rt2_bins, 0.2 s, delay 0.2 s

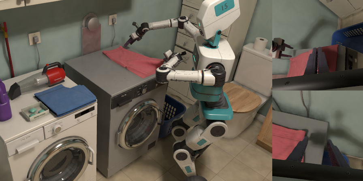R 607 -597 893, 48 -38 -79, -62 -79 0, 60. L 301 -300 932, 21 -84 -50, -65 26 -71, 4. Base. Camera 508 1673 1937, 0 -83 -56, -100 -5 8

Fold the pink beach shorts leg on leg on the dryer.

0 128 128 128 128 128 128 136 124 124 115 128 122 125 255 128 128 128
